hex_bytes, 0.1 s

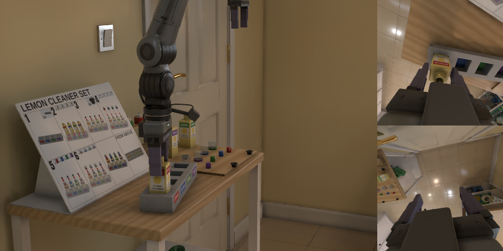R 203 96 2367, 0 100 0, 43 0 90, 94. L -79 401 1384, 0 100 0, 20 0 98, 57. Base. Camera 505, 0 21 98, 100 1 0

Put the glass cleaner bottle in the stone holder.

80080080080080080000080080076E800800800657800800800
